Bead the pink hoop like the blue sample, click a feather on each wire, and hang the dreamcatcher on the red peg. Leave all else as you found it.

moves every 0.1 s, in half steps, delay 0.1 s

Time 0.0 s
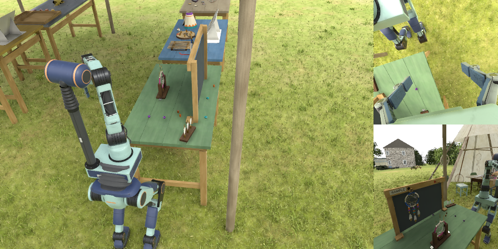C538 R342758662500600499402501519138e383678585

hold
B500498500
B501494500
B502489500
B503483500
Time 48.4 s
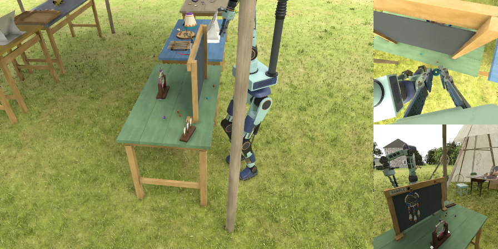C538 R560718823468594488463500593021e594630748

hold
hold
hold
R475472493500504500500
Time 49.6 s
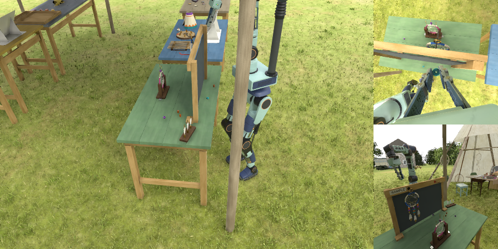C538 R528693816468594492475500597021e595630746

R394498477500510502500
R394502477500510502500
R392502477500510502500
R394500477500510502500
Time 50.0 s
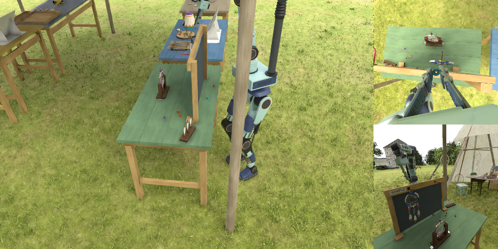C538 R505693811467594494483500598021e580632744

R394500477500508502500
R392500477502508502500
R392502477500510502500
R400508480500510502500
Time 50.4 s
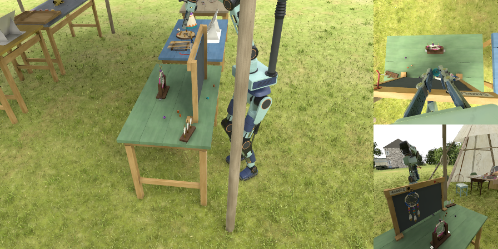C538 R482693805467594496489500599021e564637743

R405518482500510502500
R423544484500510502500
R443572486502508502500
R455590489502508502500
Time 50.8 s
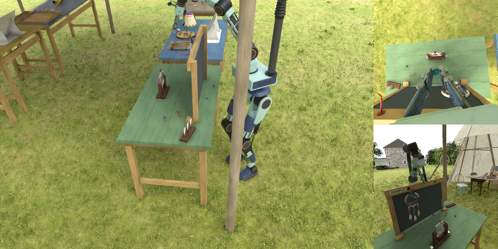C538 R464702801467594499496500600021e552644742

R461600492500510502500
R464602494500510502500
R467602493500510502500e461530484
R465604490502510500500e457534484
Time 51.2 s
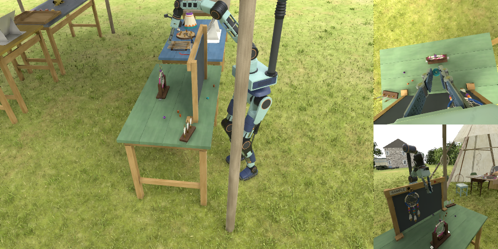C538 R456724799466594500504501600021e544650739

R463604492502510500500e457538490
R465602492500510500500
R467602493500508500500
R471586493502508502500
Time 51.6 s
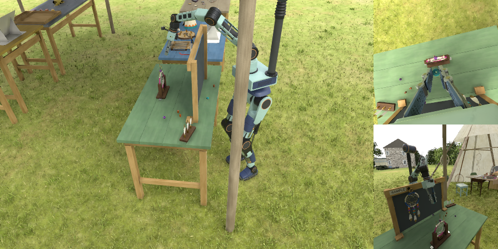C538 R448747797467594503510500599021e534659738

R476566496502506502500
R486538497
R494514499500502500500
hold
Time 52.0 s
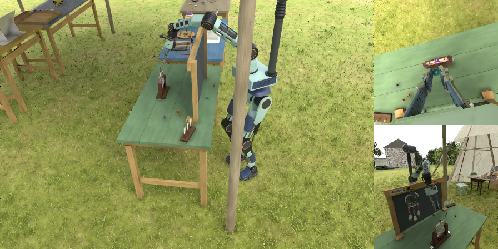C538 R444757796466594505514500599021e530664737

R500500500
hold
hold
hold
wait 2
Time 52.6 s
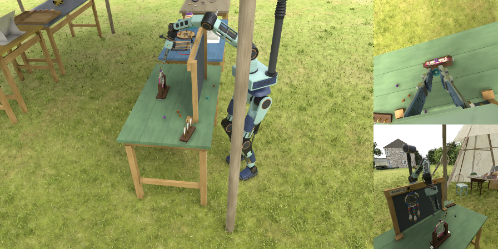C538 R444757796466594505514500599021e530664738

R477504506
R455508511
R448514513
R455514511500500502500
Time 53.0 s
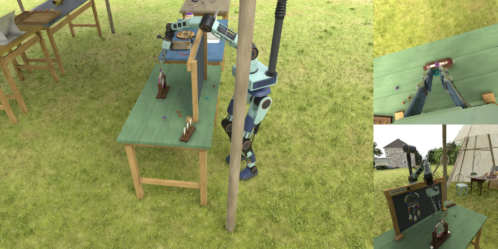C538 R437758798467594505514500599021e525671741

R473514507
R490518503
R498526500
R500534500
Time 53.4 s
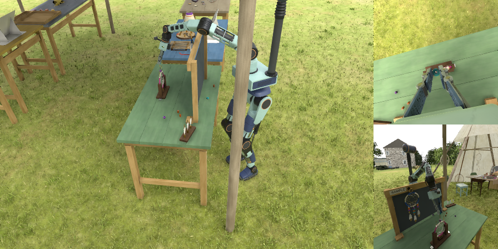C538 R433763799466594505514500599021e523675743

R500546500
R500552500
R502546500
R502532500
